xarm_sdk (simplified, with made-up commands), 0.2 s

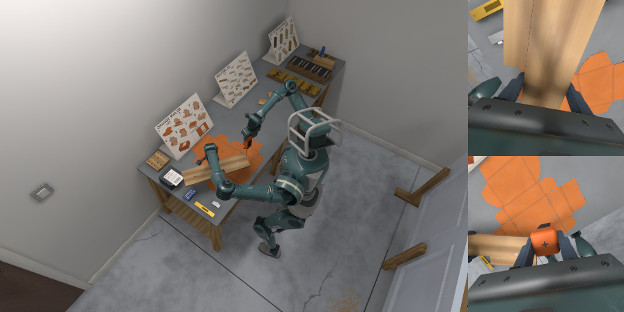R 405 -66 294, 20 -10 -98, -44 -90 0, 42. L 528 180 180, 1 0 -100, 76 -65 0, 76. Base. Camera -4 908 1614, 26 -50 -82, -88 -48 1
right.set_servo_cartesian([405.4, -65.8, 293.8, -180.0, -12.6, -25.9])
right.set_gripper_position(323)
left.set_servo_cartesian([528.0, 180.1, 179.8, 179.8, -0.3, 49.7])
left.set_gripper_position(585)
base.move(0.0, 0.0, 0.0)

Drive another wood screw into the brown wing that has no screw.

right.set_servo_cartesian([404.7, -66.5, 295.1, -179.9, -12.7, -25.9])
right.set_gripper_position(248)
left.set_servo_cartesian([527.3, 179.5, 182.2, 179.9, -0.1, 49.8])
left.set_gripper_position(508)
base.move(1.7, 36.1, 0.4)
